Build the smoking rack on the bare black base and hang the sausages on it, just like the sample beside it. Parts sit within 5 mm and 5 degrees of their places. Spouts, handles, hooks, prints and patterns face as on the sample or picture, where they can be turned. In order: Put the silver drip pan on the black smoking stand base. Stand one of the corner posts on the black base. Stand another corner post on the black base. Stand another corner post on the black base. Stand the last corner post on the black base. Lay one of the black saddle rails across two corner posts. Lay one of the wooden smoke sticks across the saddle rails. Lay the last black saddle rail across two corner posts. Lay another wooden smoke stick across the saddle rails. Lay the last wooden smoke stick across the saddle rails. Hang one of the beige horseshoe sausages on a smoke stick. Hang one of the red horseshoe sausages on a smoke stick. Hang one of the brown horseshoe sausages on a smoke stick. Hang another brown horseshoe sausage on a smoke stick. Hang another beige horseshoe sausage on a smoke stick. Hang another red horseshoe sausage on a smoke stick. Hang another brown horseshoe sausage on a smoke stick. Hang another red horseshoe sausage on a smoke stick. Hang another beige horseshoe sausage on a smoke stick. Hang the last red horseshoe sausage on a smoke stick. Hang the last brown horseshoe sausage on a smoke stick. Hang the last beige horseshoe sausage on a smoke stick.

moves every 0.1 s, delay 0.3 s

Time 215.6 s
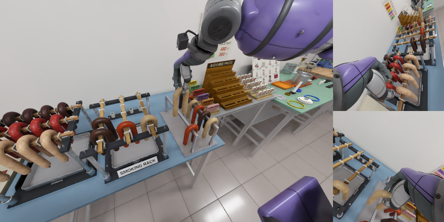C540 R512547341501600495461505592018t515530624i524563626m506563625r490541557e596509300 L368548287500600500461499408030t515476625i524431625m506431625r490460566e381524202

R450481492
R455493492
R466507495
R481511498
hold
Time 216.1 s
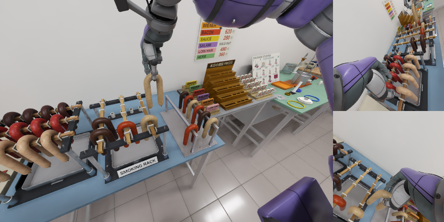C540 R486534336502600496461505592018t515530624i524562626m506563625r489543556e573497308 L368548287500600500461500408030t515476625i524431625m506431625r490460566e381524202

hold
hold
hold
R499510499502499501500e503502500
R499520499503500502500e504505501
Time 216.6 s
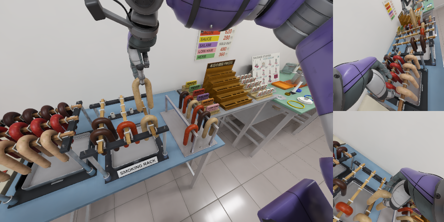C540 R479537335502600496461504592018t515530624i524562626m506563625r489543556e564496311 L368548287500600500461500408030t515476625i524431625m506431625r490460566e381524202

R500522499e503506502
R500518499502500501500
R500524499
R500531500
R500537501t500510498
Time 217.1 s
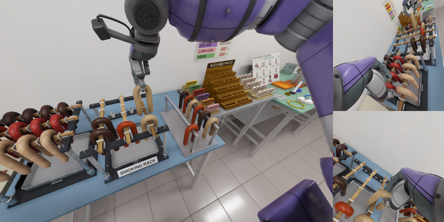C540 R479544335500600499461501592018t515530624i524562626m506563625r489543556e565498311 L368548287500600500462500408030t515476625i524431625m506431625r490460566e381524202

R500539500
R500536500e498513505
R500527500
R500515499
hold
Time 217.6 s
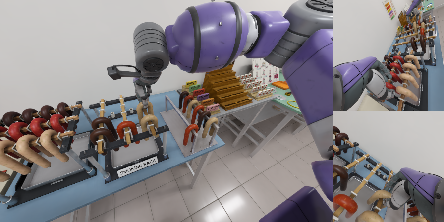C540 R479560335499600500460500592018t514530624i524562626m506563625r489543556e565506314 L368548287500600500461500408030t515476625i524431625m506431625r490460566e381524202

hold
hold
R500500501499501500500
R500500501498502500500
R500500501498503499500
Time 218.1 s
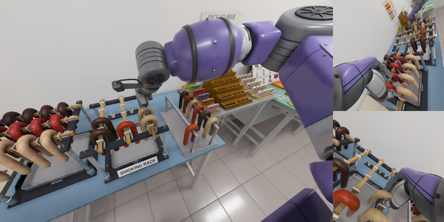C540 R479567335499600500460500592018t514530624i524562626m506563625r489543556e565508315 L368548287500600500461500408030t515476625i524431625m506431625r490460566e381524202

R500500501498504499500
hold
R500501501499502500500t502511497
R500502501
R500502500
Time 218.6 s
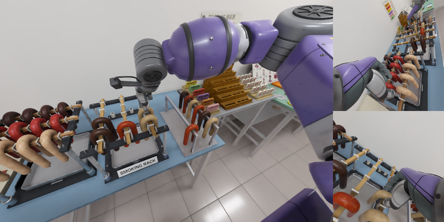C540 R479567335500600497464503593018t514530624i524562626m506563625r489543556e563508315 L368548287500600500461500408030t515476625i524431625m506431625r490460566e381524202

hold
R500502500
hold
hold
R500500500
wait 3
R500500500
hold
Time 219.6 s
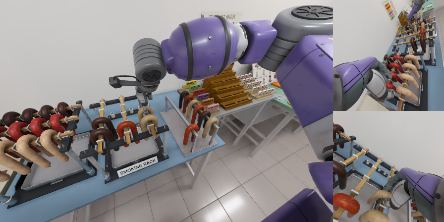C540 R479567335500600496466504594018t514530624i524562626m506563625r489543556e563508315 L368548287500600500461500408030t515476625i524431625m506431625r490460566e381524202

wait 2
Rt502508498i499496499m500497499
R500501500t501502500i500499500m500499500
R500502501t500499500i500501500m500501500
Rt500499500i500501500m500502500
Rt500498500i500502500m500502500
Rt500498500i500503500m500503500
Rt500496500i500506500m500504500r500499502
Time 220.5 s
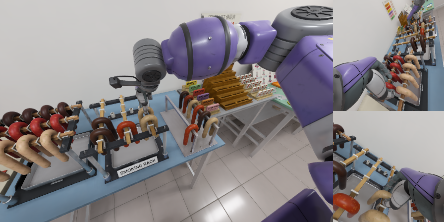C540 R479568336500600496466504594020t514528625i524563626m506564625r489543556e563508315 L368548287500600500461500408030t515476625i524431625m506431625r490460566e381524202

Rr500499505
Rt501497500
Rm500502501r501499505
R500498500t501497500i500504500m500502501r501499505
R500487500r500499505
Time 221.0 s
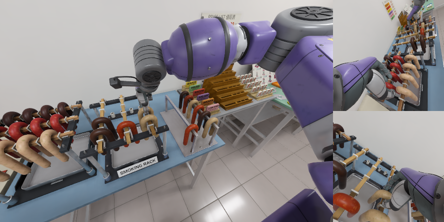C540 R479568336500600496466504594026t514526624i523567625m506568625r489542559e563508316 L368548287500600500461500408030t515476625i524431625m506431625r490460566e381524202

R504476500t501497500i501503500r500499503
R517475499t500500501i501500500
R532482497499499500500t500501500i500499500
R542497497499498500500i500498500e543503486
R546511497499497500500
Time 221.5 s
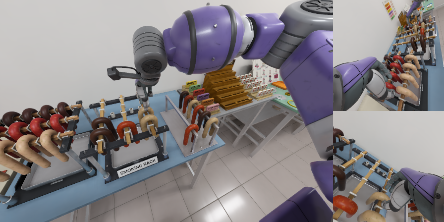C540 R479562335500600496466503594032t515523624i524571625m506570626r490540565e564506315 L368548287500600500461500408030t515476625i524431625m506431625r490460566e381524202

R546519496
R546523495
R545523495500499500500
R545524494
R543523494
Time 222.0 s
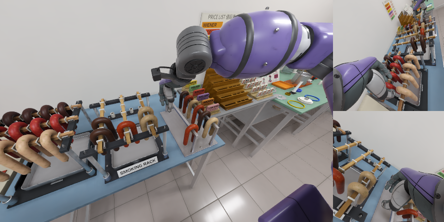C540 R501562334500600495463504593030t515524624i524569625m506570626r490540566e586510307 L368547287500600500461500408030t515476625i524431625m506431625r490460566e381524202

R539523495
R527520496
R516517498
R507508500
R502503500
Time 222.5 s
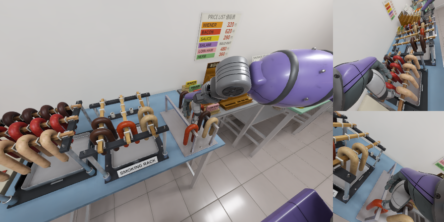C540 R526576331499600495462504592030t515524624i524569625m506570626r490540566e608524293 L368547287500600500461500408030t515476625i524431625m506431625r490460566e381524202

hold
hold
R500505499501501499500
R500510499503502499500
R499512499
R500513500
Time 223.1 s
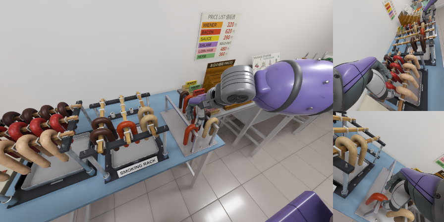C540 R528579331500600495462504592030t515524624i524569625m506570626r490540566e611527289 L368547287500600500461500408030t515476625i524431625m506431625r490460566e381524202

R500513500
R500512500
R500506500
R500502500
hold
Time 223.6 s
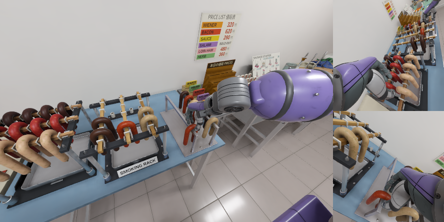C540 R528586331501600498464502593030t515524624i524569625m506570626r490540566e610528289 L368547287500600500461500408030t515476625i524431625m506431625r490460566e381524202

hold
hold
hold
R501500500
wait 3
Rt500504500i500495500m500494500
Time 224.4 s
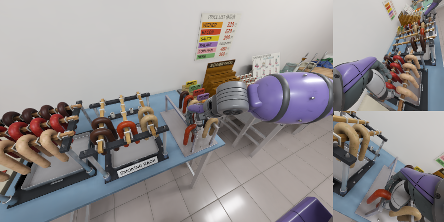C540 R529587331501600498464502593030t515524624i524569625m506570626r490540566e610529290 L368547287500600500461500408030t515476625i524431625m506431625r490460566e381524202

hold
Rt500504500i500494500m500494499
Rt500504500i500494500m500494499
Rt500504500i500494500m500494500
Rt500502500i499499500m500499500
Rt500507498i499498499m500499499r500500499
Rt501512496i499497498m500497497r500500497
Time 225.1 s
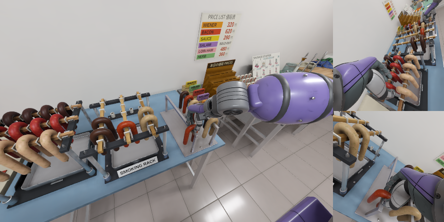C540 R529587331501600498464502593020t515528624i524563626m506563625r490540566e610529289 L368547287500600500461500408030t515476625i524431625m506431625r490460566e381524202

R500493500t501511497i499495498
R500478500t501511497i499493498m500493498r500500497e501492498
R500463500r500500497
R500454500
R500451500r500500497
